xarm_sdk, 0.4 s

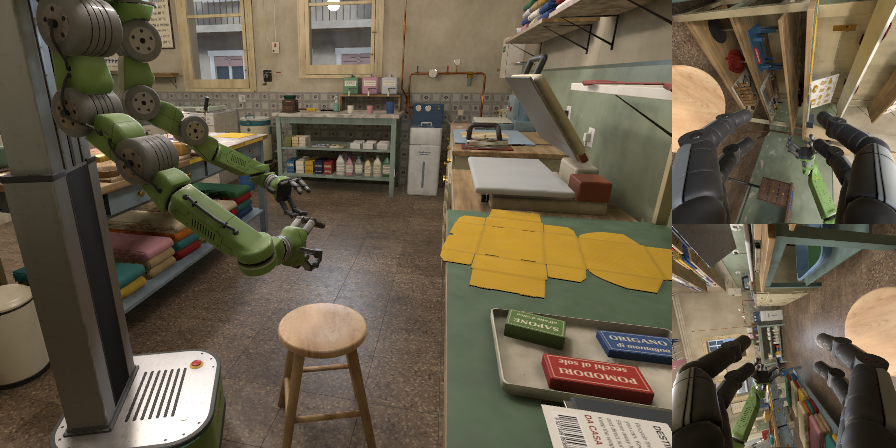R 541 -180 815, 55 80 -24, -14 -20 -97, 72, tips 18 -44 147, 18 44 147, -18 44 147, -18 -44 147. L 542 190 815, 55 -79 -25, 14 -20 97, 72, tips 18 44 147, 18 -44 147, -18 -44 147, -18 44 147. Base. Camera 441 -1201 1218, 15 93 -33, 99 -16 0
right.set_servo_cartesian([541.5, -179.7, 814.7, -103.9, 0.2, -34.8])
right.set_gripper_position(488)
right.move_thumb(18.4, -44.4, 146.8)
right.move_index(18.4, 44.0, 147.1)
right.move_middle(-18.4, 44.0, 147.1)
right.move_ring(-18.4, -44.0, 147.1)
left.set_servo_cartesian([541.7, 189.8, 814.7, 104.3, 0.0, 34.9])
left.set_gripper_position(485)
left.move_thumb(18.4, 44.0, 146.8)
left.move_index(18.4, -44.0, 146.7)
left.move_middle(-18.4, -44.0, 146.7)
left.move_ring(-18.4, 44.0, 146.7)
base.move(0.0, 0.0, 0.0)

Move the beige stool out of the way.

right.set_servo_cartesian([542.4, -180.5, 772.9, -103.9, 0.2, -34.8])
right.set_gripper_position(489)
right.move_thumb(18.4, -44.6, 146.8)
right.move_index(18.4, 44.3, 147.1)
right.move_middle(-18.4, 44.3, 147.1)
right.move_ring(-18.4, -44.3, 147.1)
left.set_servo_cartesian([541.7, 190.4, 772.9, 104.3, 0.0, 35.0])
left.set_gripper_position(489)
left.move_thumb(18.4, 44.4, 146.1)
left.move_index(18.4, -44.4, 146.2)
left.move_middle(-18.4, -44.4, 146.2)
left.move_ring(-18.4, 44.5, 146.2)
base.move(0.0, -0.2, 0.0)
